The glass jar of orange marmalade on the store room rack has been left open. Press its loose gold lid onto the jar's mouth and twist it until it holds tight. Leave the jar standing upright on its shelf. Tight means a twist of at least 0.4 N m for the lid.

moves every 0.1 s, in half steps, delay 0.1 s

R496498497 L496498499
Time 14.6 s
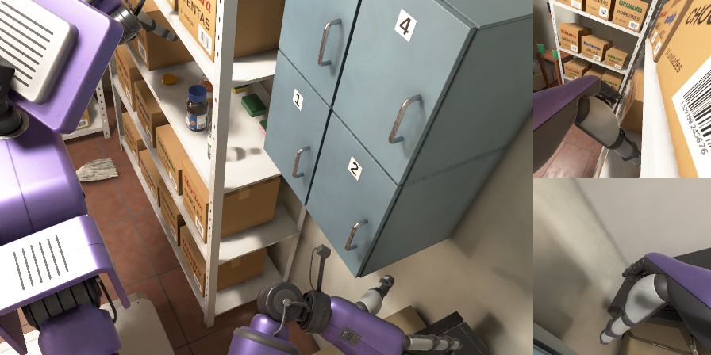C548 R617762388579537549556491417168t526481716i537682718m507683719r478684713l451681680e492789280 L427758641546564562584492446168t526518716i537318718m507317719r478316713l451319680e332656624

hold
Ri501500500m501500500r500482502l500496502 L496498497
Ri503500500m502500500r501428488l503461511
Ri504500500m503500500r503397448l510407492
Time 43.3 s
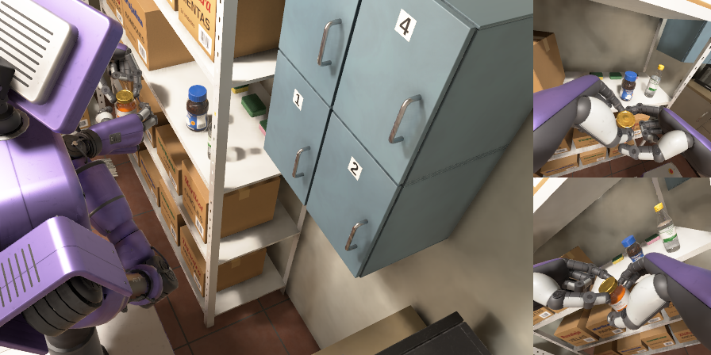C548 R411814595486538591599500515090t526524718i541640719m511640719r483571616l463569605e452833437 L409799600534572439412501452031t526457718i527377719m511421610r483425598l461427589e288651604

hold
hold
hold
hold
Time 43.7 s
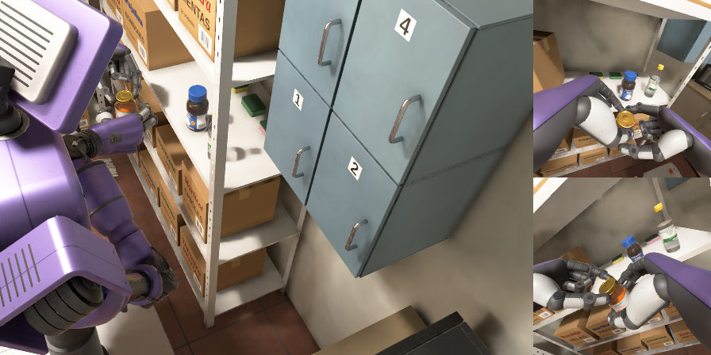C548 R411814595486538591599500515090t526524718i541640719m511640719r483571616l463569605e452834437 L409799599534572439412501452031t526457718i527377719m511421610r483425598l461427589e288652604

Rt500501500i500499500m500499500
R498500500t500505500i500495500m500495500
R498500502 Lt505469492
Rt500505500i500495500m501495500
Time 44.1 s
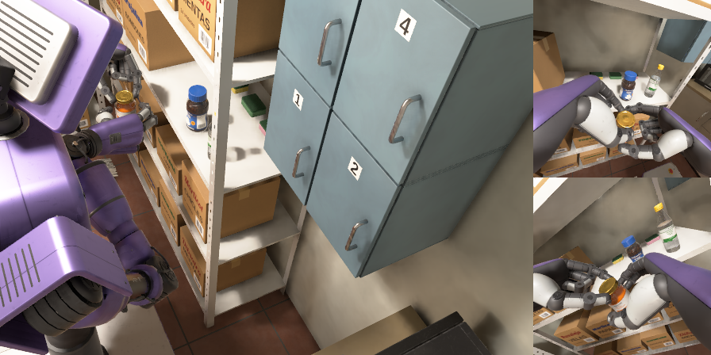C548 R411814595486538591599500515085t526526718i541637719m511637719r483571616l463569605e452833437 L409799599534572439412501452031t526457718i527377719m511421610r483425598l461427589e288652604

Rt500504500i500495500m501495500
Rt500504500i500495500m500495500
Rt500504500i500495500m500495500
Rt500504500i500495500m500495500
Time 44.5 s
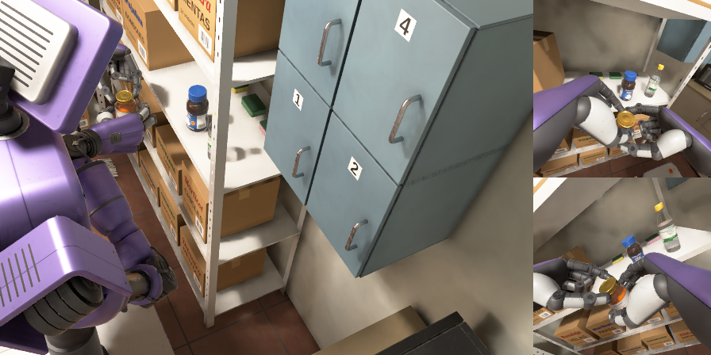C548 R411814596486538591599500515073t526531718i541631719m511631719r483571616l463569605e452833437 L409799599534572439412501452031t527457718i527377719m511421610r483425598l461427589e288652604

Rt500504500i500495500m500499500
Rt500504500i500495500
R496498497500498500500t500504499i500498499m500497499
R498500500500492500500t501514498i499493499m500491498r500500496l500500496 L500496500500510500500
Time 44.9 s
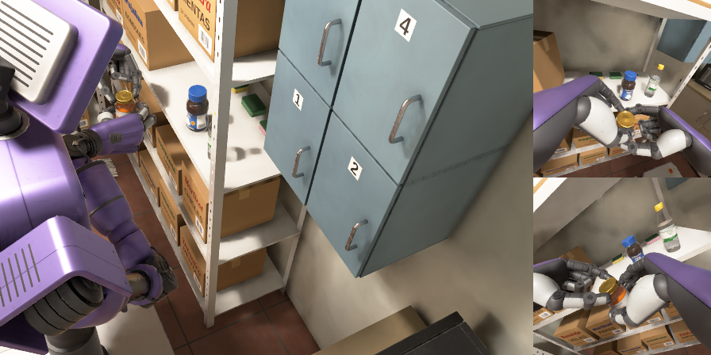C548 R411814596486538591599500515068t527534718i541627720m511630719r483571616l463569605e453833437 L409799599534572439412500452031t527457718i527377719m511421610r483425598l461427589e288651604

R502500500500486500500t501525495i499488498m499486497r500500495l501500495 L502496500500520500500
R508500501500478500500t501528494i499486497m499486496r500500495l501501495 L506498503500528500500
R508500499502472500500t501529494i499485497m499485496r500500495l501501496e588488470 L506498501500534500500
R508498499502468500500t502529494r500501495l501501496e598480469 L504496501498538500500
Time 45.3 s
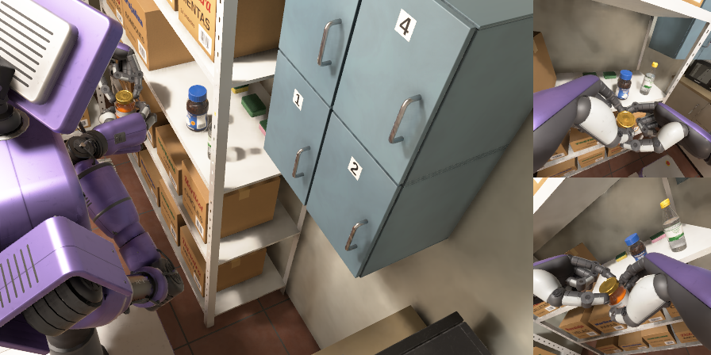C548 R411815596475538589596500527064t527536717i541626719m511627719r483570611l463569599e463833433 L409800600523572435406500467031t528457718i527377719m511421610r483425598l461427589e301650610

R508498499500468500500r500501495l501501496e600472472 L506496501498538498500
R508498501500468500500r500501495l501501496e612454482 L506496501500536498500
R506498503500470500500r499501495l500501496e623434490 L506496499500534498500
R508498501500470500500 L507494497500534498500
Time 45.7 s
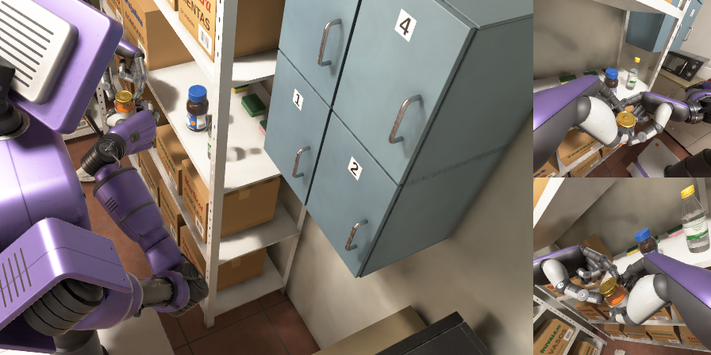C548 R411815596456538581588500548064t526536718i542625719m511627719r483571604l463571594e483824430 L409800600503572431400500496031t528457718i527377719m511421610r483425598l461427589e317652617

R508498501500468500500r499501496l500501496e598438486 L507496497500534498500
R508500503500468502500e591436489 L507496497500534498500
R508498503498470502500t503530493r500502497l500501497e582434493 L507496497498534498500
R506498501498474500500e564444494 L505496497498528498500
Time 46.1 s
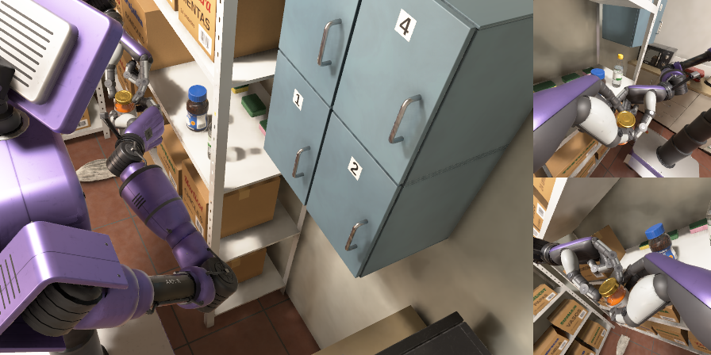C548 R411815597439537570575500566064t526536718i542625719m511626719r483572600l462572590e500813428 L410800600484572433403500523031t528457718i526377719m511421610r483425598l461427589e330655622

R504498501500480500500r499503499l500501499 L503496496498520498500
R502498500500490500500e527476496 L499496496501510496500t501469492
Re511490498
hold
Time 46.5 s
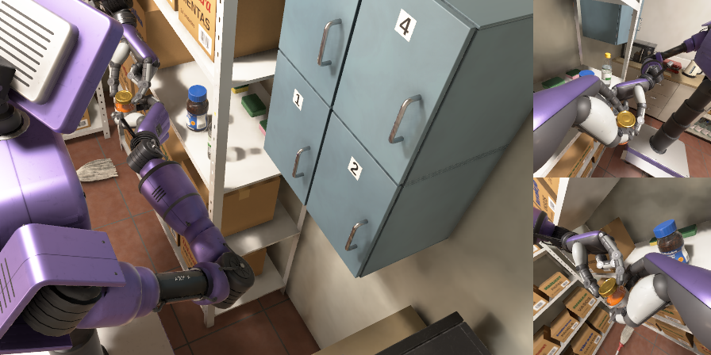C548 R412815597430538561566500575064t526536718i542625719m511626719r482574598l461573589e505808427 L410800600474572436407500537031t528457718i526377719m511421610r483425598l461427589e335656624

hold
L496498497498498500500t502477495i503522495
L496498497498496500500t501492499i501508499
Lt500501500i500499500
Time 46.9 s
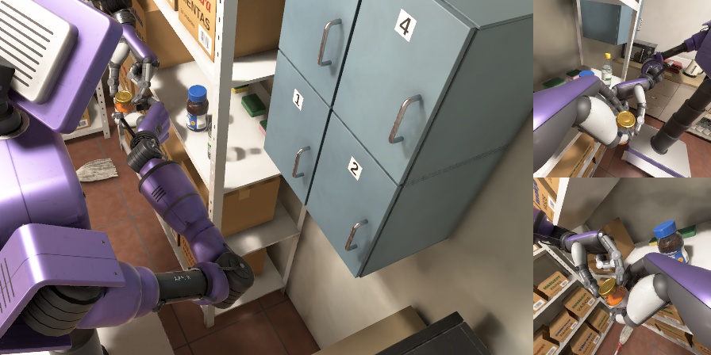C548 R412815597431538562566500575064t525536717i542625719m511626719r482574598l461573589e505808427 L410800600475572435407500535031t527457718i527377719m511421610r483425598l461427589e334656624

Lt500502500i500498500
R498496498 Lt500503500i500497500
R498496498500502502500 L496498499500498500500t500504500i500497500
R495496495500510500500 L494498501500490500500t500509500i500493500m500502509r500504505l501503506
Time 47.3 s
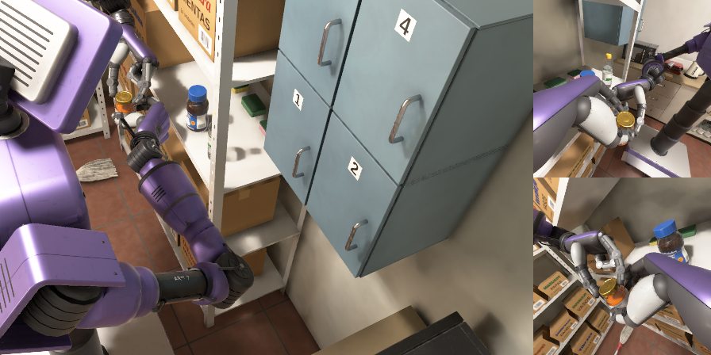C548 R412815597431538562567500575063t525536717i541625719m511627719r482575598l461573589e505809427 L410800599477572434406501534036t526459718i526373720m511421610r483425598l461427589e333656624

R491496494500520500500 L492498501500480500500i500493500m500501510r500506507l501502505
R483496491500532500500e427566500 L486496500502464500500t500505500i500496500m500501510r500503511l502503510e471494491
R481498491502542500500e401576508 L482496499502450500500i500501500m500500510r500501506l501501506e457482479
R481498491502546500500t505530493i498486497r500501499e388570514 L480496497502444498500i500503500m500501509r500500504l500500506e441484474
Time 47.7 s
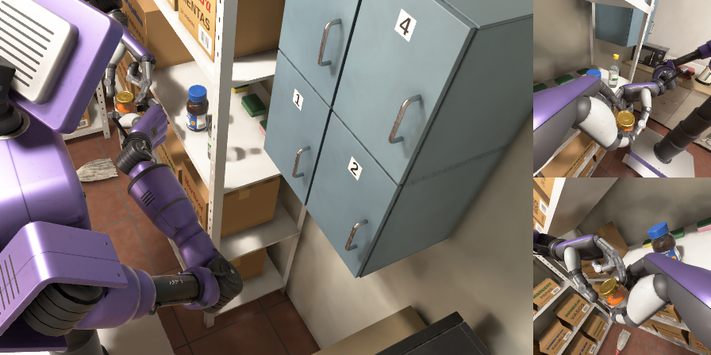C548 R412815596443538573579501562063t525536717i541625719m511627719r482575598l461573589e490822428 L410800600490572431401500514047t526467718i526366720m511423621r483430608l462430597e322652619

R481498493502544500500e389554522 L480498497500446500500m500501507r500500504l500500503
R482496497500542500500e398538528 L484498497500452500500l500500503
R484498497500540500500e406524531 L486498498500456500500m500500502r500500504
R486498498500534500500e416514531 L489498494502462502500r500500504l501501502
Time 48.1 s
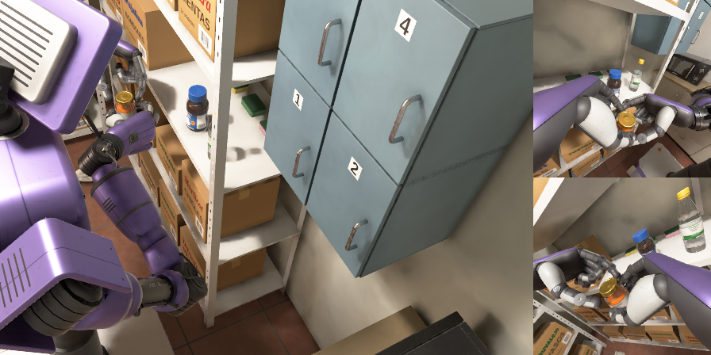C548 R411815596469538587594500533063t526536717i541625719m510627719r482575598l461573589e466831433 L409800600520571433404501473045t526468718i526369720m511424629r483430612l462430602e301650610

R487496496500528500500e427510523 L489496494502470502500
R490496496500522500500e437512512 L491498494502478502500
Re465508502 Ll501501501
R496498499 L496500497500500502500
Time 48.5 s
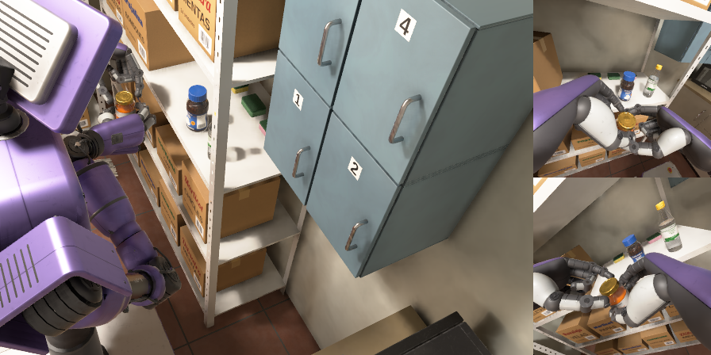C548 R410815595486538592599500515063t526536717i541625719m510627719r482575598l461573589e451834437 L409799599534572439413501452045t526468718i526369720m511424630r483430616l463431603e289651605

hold
hold
hold
hold
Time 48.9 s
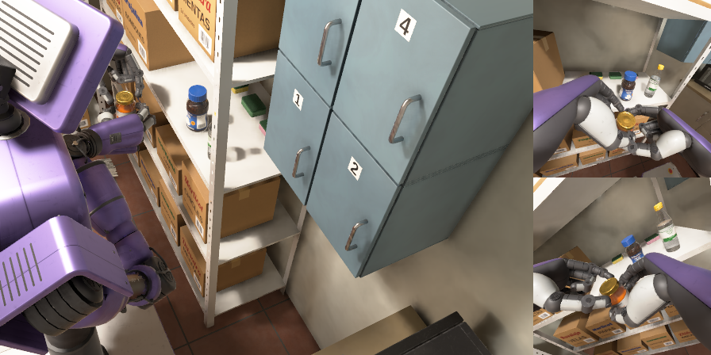C548 R410815596486538592599500515063t526536717i541625719m510627719r482575598l461573589e451834436 L409799599533572439412500452045t526468718i526369720m511424630r483430616l463432604e290650605

L496498499
R498496500
L496498497
hold
